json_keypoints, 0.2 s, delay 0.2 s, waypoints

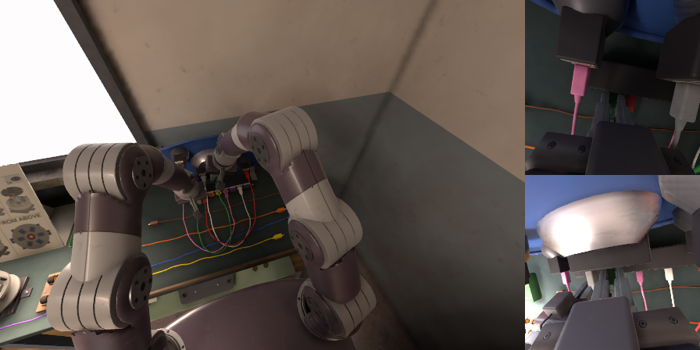R 546 0 121, 35 29 -89, 0 -95 -31, 12. L 521 91 39, 35 0 -94, 1 -100 0, 12. Base. Camera 20 -22 693, 63 -19 -75, -29 -96 0
{"right": {"points": [504.0, -34.3, 227.8, 546.5, 15.5, 126.0, 546.4, -14.7, 116.1]}, "left": {"points": [479.1, 90.4, 151.9, 520.7, 74.9, 39.2, 520.5, 106.6, 39.2]}, "base": [0.0, 0.0, 0.000]}

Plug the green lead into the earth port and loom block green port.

{"right": {"points": [503.1, -34.8, 228.7, 545.5, 18.7, 128.1, 545.4, -18.1, 115.9]}, "left": {"points": [477.7, 88.9, 151.7, 519.2, 70.4, 38.9, 519.1, 109.1, 39.2]}, "base": [-0.7, 0.0, 0.000]}
